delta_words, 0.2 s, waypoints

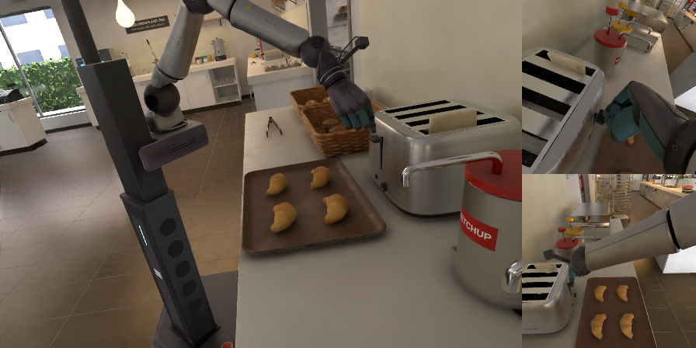R 226 259 734, 39 92 2, 5 0 -100, 0, tips 22 44 80, 17 47 124, 6 43 74, -10 40 66, -22 39 59. Camera 446, -7 41 91, 99 17 0

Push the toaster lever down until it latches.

R down 20 away 1t500500499i500501500m500500500r500500500l500500500
